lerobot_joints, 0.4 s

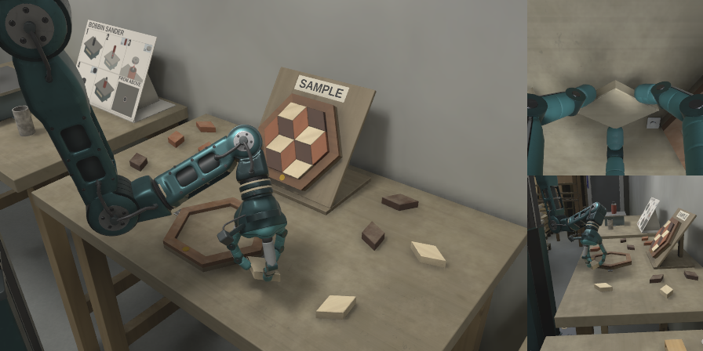R joints 9 3 111 -43 -108 -106, 370 -120 73, 0 0 -100, 16 99 0, 47, tips 0 -30 152, 27 15 152, -29 17 152. Torso joints 787. Base. Camera 33 -835 747, 38 77 -51, 89 -46 -4
{"j1.pos": 9.3, "j2.pos": 2.8, "j3.pos": 110.7, "j4.pos": -42.6, "j5.pos": -107.5, "j6.pos": -105.9, "grip.pos": 32, "thumb_x.pos": 0.0, "thumb_y.pos": -30.4, "thumb_z.pos": 151.9, "index_x.pos": 26.7, "index_y.pos": 15.4, "index_z.pos": 152.1, "middle_x.pos": -29.1, "middle_y.pos": 16.8, "middle_z.pos": 152.2, "t1.pos": 786.8, "forward.pos": 0.0, "left.pos": 0.0, "turn_left.pos": 0.0}

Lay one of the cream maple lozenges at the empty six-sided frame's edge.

{"j1.pos": -10.7, "j2.pos": -5.7, "j3.pos": 119.6, "j4.pos": -42.5, "j5.pos": -109.3, "j6.pos": -104.2, "grip.pos": 22, "thumb_x.pos": 0.0, "thumb_y.pos": -22.7, "thumb_z.pos": 149.6, "index_x.pos": 16.7, "index_y.pos": 10.0, "index_z.pos": 148.9, "middle_x.pos": -17.7, "middle_y.pos": 10.1, "middle_z.pos": 148.7, "t1.pos": 786.8, "forward.pos": 0.0, "left.pos": 0.0, "turn_left.pos": 0.0}
